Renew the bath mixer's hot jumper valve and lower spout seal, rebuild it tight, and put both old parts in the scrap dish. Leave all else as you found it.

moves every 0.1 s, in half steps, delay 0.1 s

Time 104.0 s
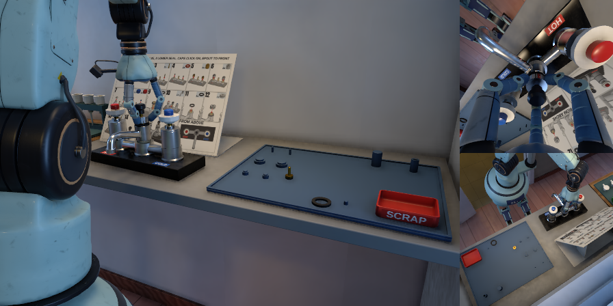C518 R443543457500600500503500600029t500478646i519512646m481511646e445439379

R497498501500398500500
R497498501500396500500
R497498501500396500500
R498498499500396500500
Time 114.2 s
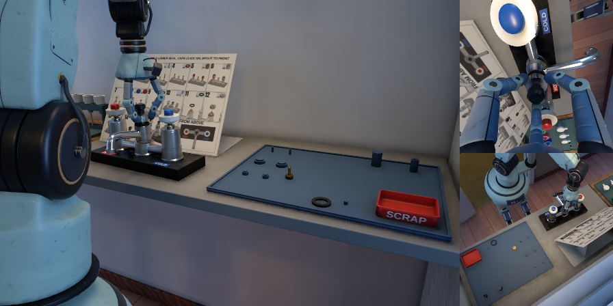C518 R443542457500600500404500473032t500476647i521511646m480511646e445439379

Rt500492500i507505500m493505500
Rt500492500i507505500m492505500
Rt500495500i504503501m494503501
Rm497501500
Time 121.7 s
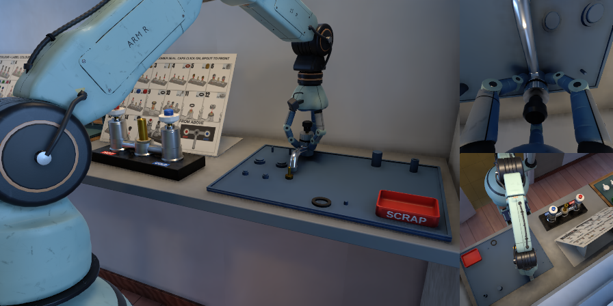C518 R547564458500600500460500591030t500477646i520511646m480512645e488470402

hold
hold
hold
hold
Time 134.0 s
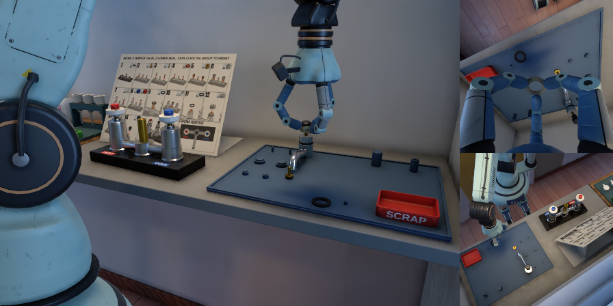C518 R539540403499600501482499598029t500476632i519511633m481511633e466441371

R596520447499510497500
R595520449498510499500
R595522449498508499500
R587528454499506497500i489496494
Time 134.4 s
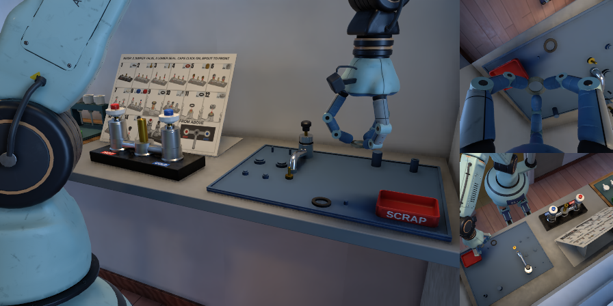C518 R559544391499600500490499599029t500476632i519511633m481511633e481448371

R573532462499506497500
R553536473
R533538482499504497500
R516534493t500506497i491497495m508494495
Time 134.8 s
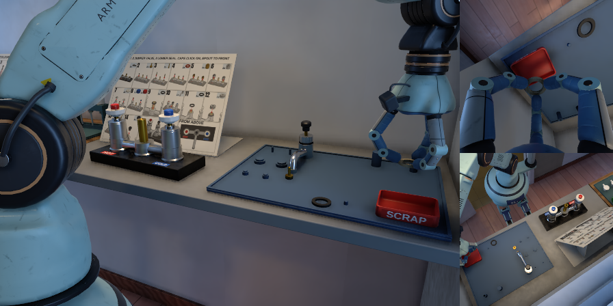C518 R575551382499600500494500600029t500476632i519511633m481511633e495456369

R504524498t500505498i492498496m506495496
R500514500
hold
hold
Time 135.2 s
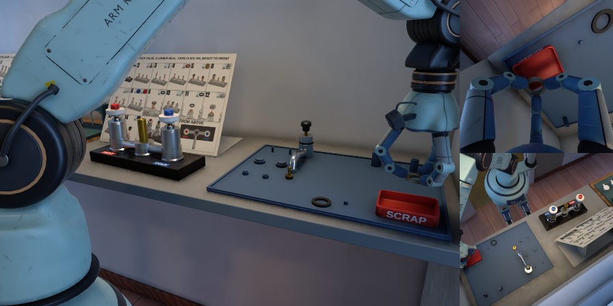C518 R577556381500600500495500600029t500476633i518511633m481511633e497458369

hold
R497510498
R496520495t500505497i492497496m508495495
R499532495
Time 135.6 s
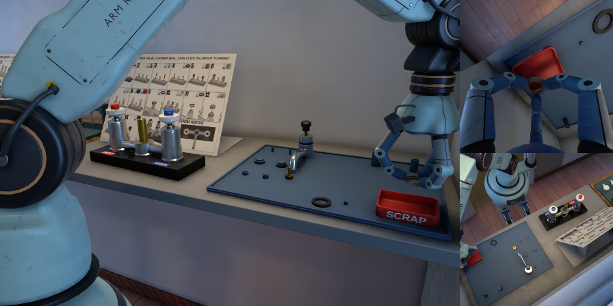C518 R577558381500600500495500600029t500476633i518511633m481511633e498459370

R500538496
R499534497i491497496
R498528499
R500520500t500506497i491496495m509494494
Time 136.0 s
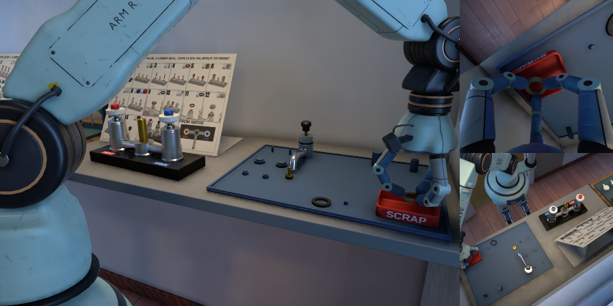C518 R576565380500600500495500600029t500476632i518511633m481511633e499460370

R500512500
R500506500
hold
hold
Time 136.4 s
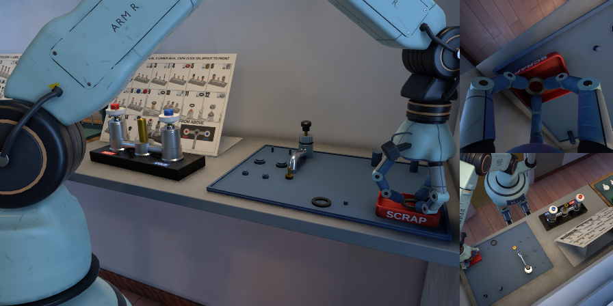C518 R576567380500600500495500600029t500476632i518511633m481511633e500462370

hold
R500498500t500503498i495498497m505497497
Rt500500499i499500500m501500500
R500498500t500498500i502501500m498501500
R500496500t500495500i504502500m496502500
R500486500t500492501i509505500m492504500
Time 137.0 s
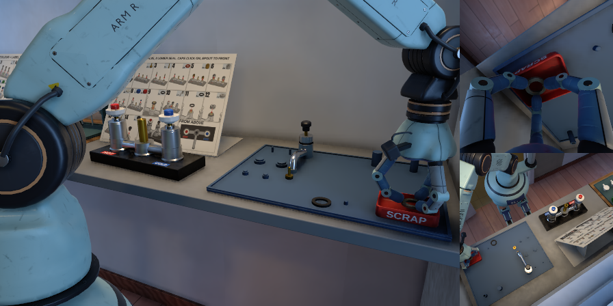C518 R576567380500600500495500600029t500476632i519511633m481512633e500461370

R496474502
R483462509500498500500t500497500i505503500
R466454519500496500500
R441456533500496500500
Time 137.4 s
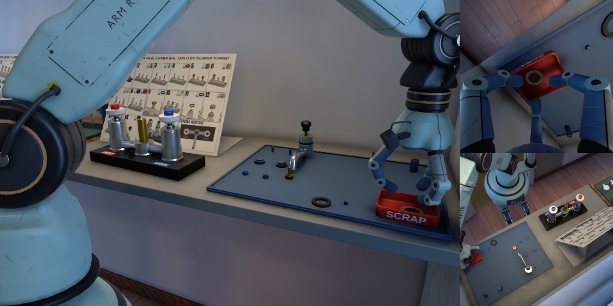C518 R574560381501600500494500600046t500469633i527516633m473515633e495457370

R421464544499494502500
R413470549499494502500
R410476551502494501500
R411480550502494501500
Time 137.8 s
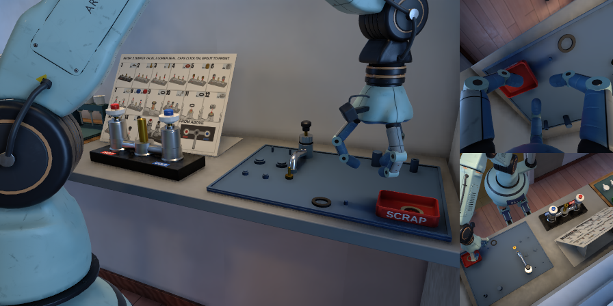C518 R560553390501600499490501600046t500469632i527516633m473516633e484449372

R408480550501492503500
R408480550499492502500
R410478551499492502500
R410478551501492503500
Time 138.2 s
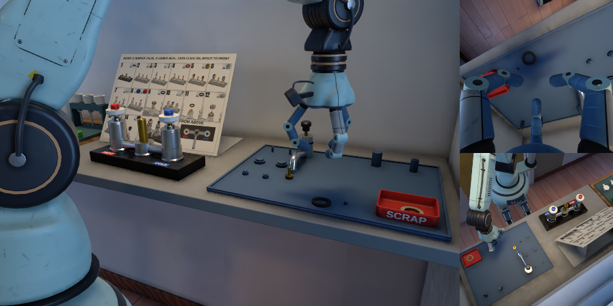C518 R540549401501600500485500599046t500469632i527516633m473516633e469442372

R410480551501492503500
R408480550501490503500
R410478551501490503500
R410478551502492501500
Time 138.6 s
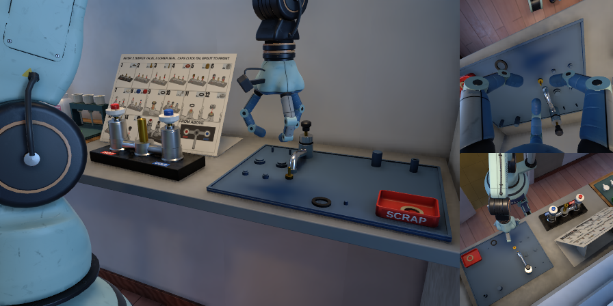C518 R520544413501600500478500598046t500469632i527516633m473516633e456438370

R410480551502492501500
R410480551501490503500
R411478552501490503500
R411478552501490503500
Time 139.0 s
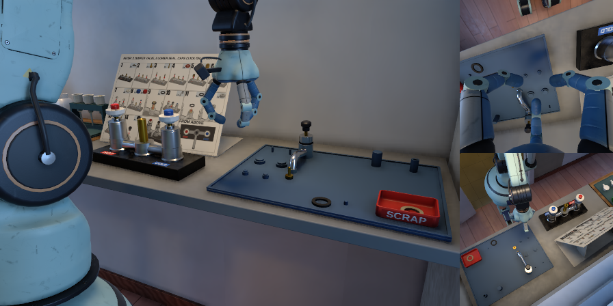C518 R497539426501600500471500596046t500469632i527516633m473516633e447435365

R409478553501490503500
R409478553501492503500
R409480553501492503500
R411480552499492502500
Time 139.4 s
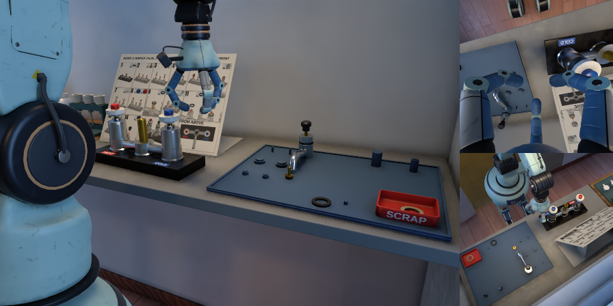C518 R480534436501600500465500594046t500469632i527516633m473516633e446435364

R411478552502492501500
R410478554502490501500
R409478553501492503500
R410480554501492503500
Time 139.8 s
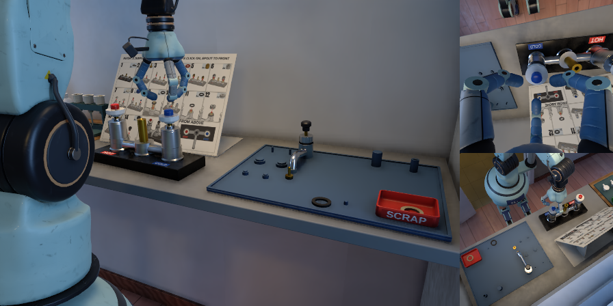C518 R457529448501600500458501591046t500469632i527516633m473516633e446436368

R410480554501492503500
R409480553501494503500
R409484553501494503500
R419492548499494502500
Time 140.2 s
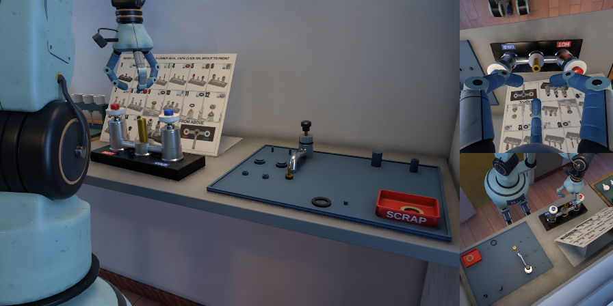C518 R440525459501600500454500589046t500469632i527516633m473516633e444437375

R432502541500496500500
R452516530502498501500
R471526518501498503500
R487526506
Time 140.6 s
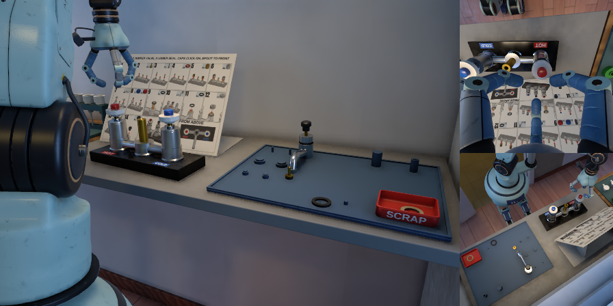C518 R424527468501600500451501587046t500469632i527516633m473516633e440441385

R496520502
R500512500
hold
hold
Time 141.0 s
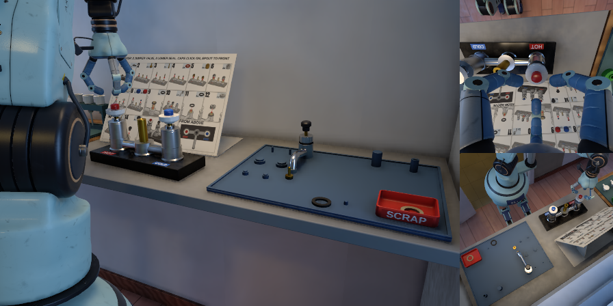C518 R423530468500600500451500587046t500469632i527516633m473516633e440441386

R500510500t500499500i499499499m501500499
R499520502t500501500i496497498m504498498
R499528502t500502500i498499500m502499500
R499532502i497498499m503498499
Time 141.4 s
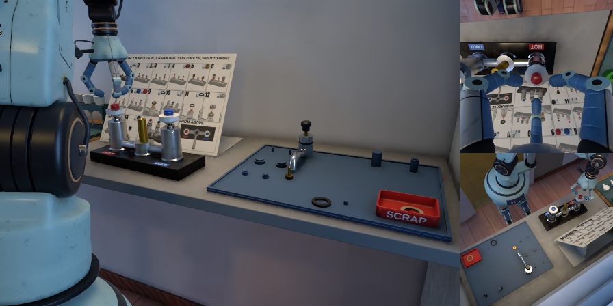C518 R423532468500600500451500587045t500469632i526515632m474515632e440442387

R500530500t500504498i494497497m506497497
R500522500t500501500i501500500m499500500
R500514500i502501501m498501501
R500508500t500499501
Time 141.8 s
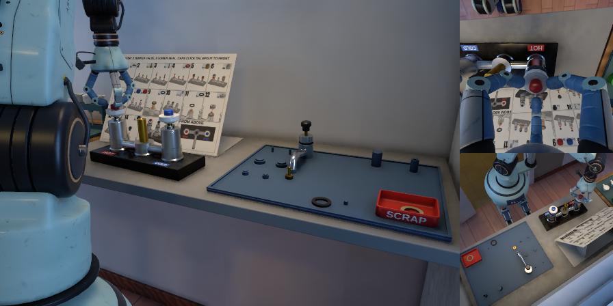C518 R423538469500600500451500587036t500472631i521512631m478513630e440443389

R500504500
hold
hold
Rt500506500i496498500m504498500
hold
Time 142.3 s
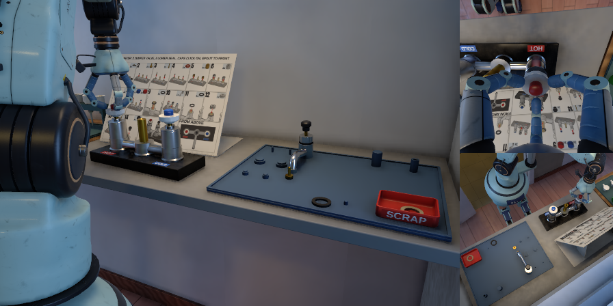C518 R423540469500600500451500587041t500471632i525514632m475514632e440443389

Rt500506500i496498500
Rt500503500i496498500m504498500
Rt500502500i496498500m504498500
Rt500502500i496498500m504498500
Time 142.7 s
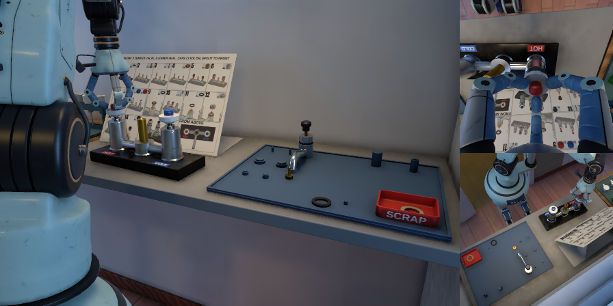C518 R423540469500600500451500587031t500478632i521512632m479512632e440443389

Rt500503500i496497500m504498500
Rt500503500i496497500m504498500
Rt500504500i496497500m504497500
Rt500504500i496498500m504497500
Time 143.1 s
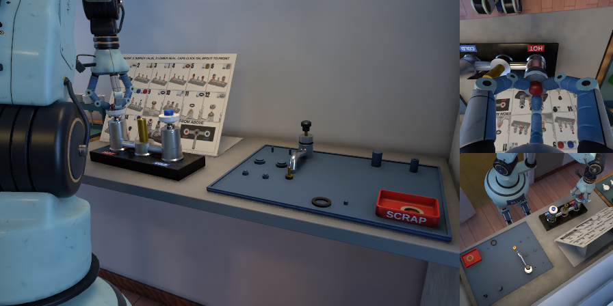C518 R423540469500600500451500587022t500481633i516509633m484510632e440443389

Rt500499500i499500500m500499500
Rt500503497i494497496m505497496
Rt500507494i489493491m511494492
Rt500511493i485491488m514492489
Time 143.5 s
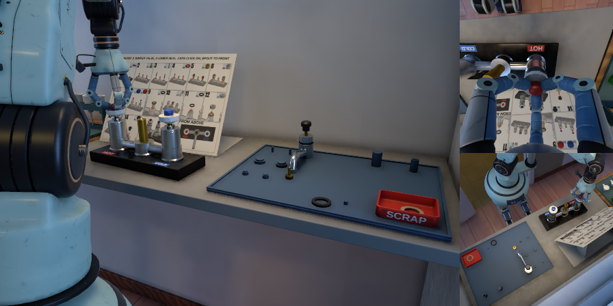C518 R423539469500600500451500587019t500481633i514508633m485509633e440443389

R500498500i487492490
R500486500m513493491
R500472500
R502456497
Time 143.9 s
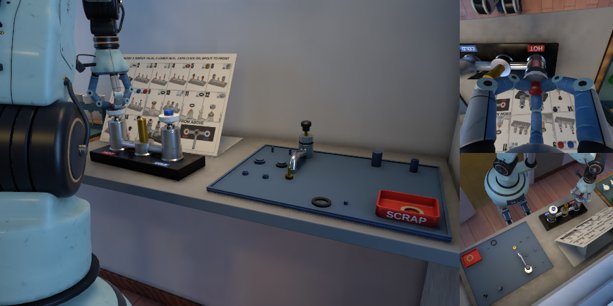C518 R423539469500600500451500587016t500483632i513507632m486508631e440443389

R509452493
R528456479
R551466465
R569480450
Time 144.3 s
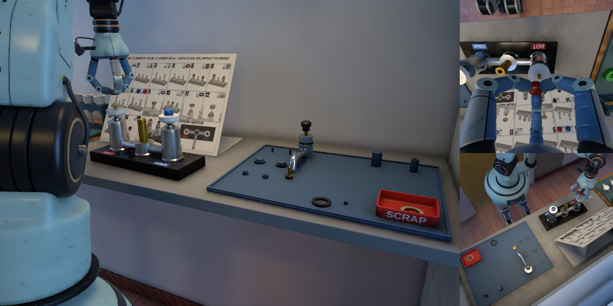C518 R426529467500600500451500587016t500483632i513507632m487508631e441440384

R583490442
R585496441
R586500439
R585506438
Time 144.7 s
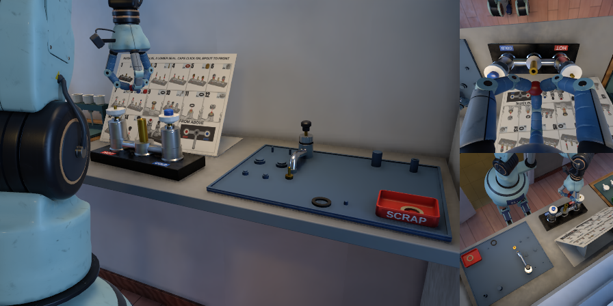C518 R445526453499600500451499587016t500483632i513507632m487508631e445435368

R585512438
R585520441
R584528443
R581538445
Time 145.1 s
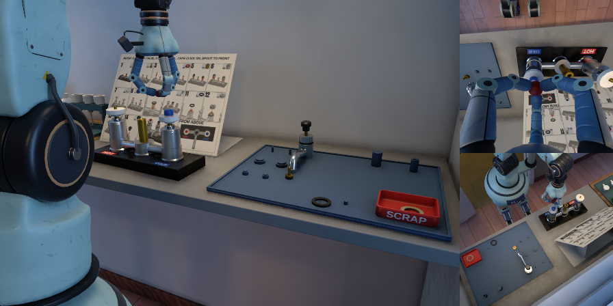C518 R461528441499600500451499587016t500483632i513507632m487508631e445434361

R578546446
R577552448
R573556450
R572562452
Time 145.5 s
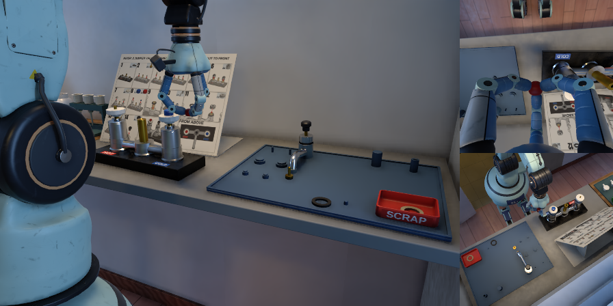C518 R479538429499600500451499587016t500483632i513507632m487508631e444434360

R572562452
R570562451
R568566452
R565568457
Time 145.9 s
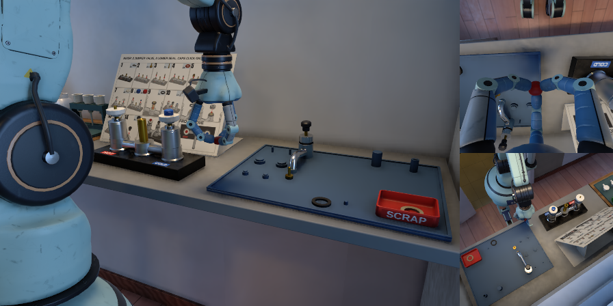C518 R494551418499600500451499587016t500483632i513507632m487508631e448435366

R556566463
R536562475
R520556486
R510544494i487492490m512492491
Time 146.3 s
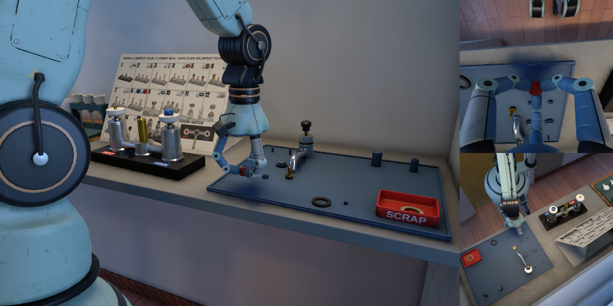C518 R506565410499600500451500587016t500483632i513507632m487508631e458439373

R504530498
R500518500501500498500
R498512499
R500506500
